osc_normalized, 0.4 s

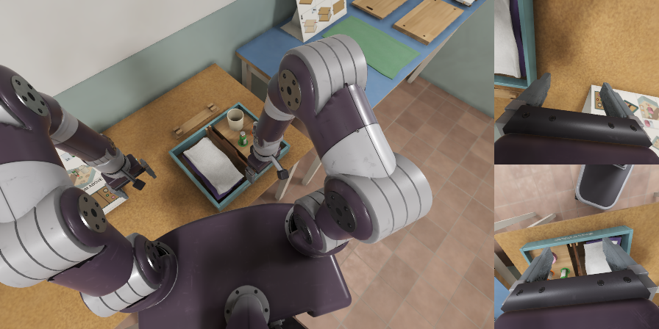R 300 -144 191, 1 1 -100, -47 88 0, 94. L 350 260 194, 0 0 -100, -47 88 0, 94. Base. Camera 2 -15 883, 43 -11 -90, -25 -97 0

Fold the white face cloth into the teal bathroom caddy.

done
